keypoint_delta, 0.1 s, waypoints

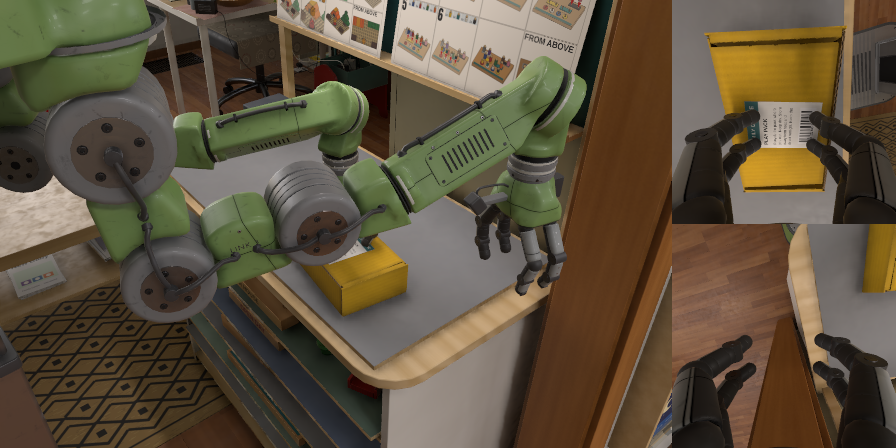R 241 534 674, 0 100 0, -38 0 92, 69, tips 18 -43 147, 18 42 147, -18 43 147, -18 -43 147. L -1 631 876, 1 100 1, -91 2 -42, 54, tips 18 36 146, 18 -35 146, -18 -35 146, -18 36 146. Base. Camera 718, -1 56 83, 100 2 0

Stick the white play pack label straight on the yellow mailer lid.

R500500501502500495498500504t500500500i500499500m500500500r500499500 L500503500492500496504501501t500503500i500495501m500495501r500503500 B500500500
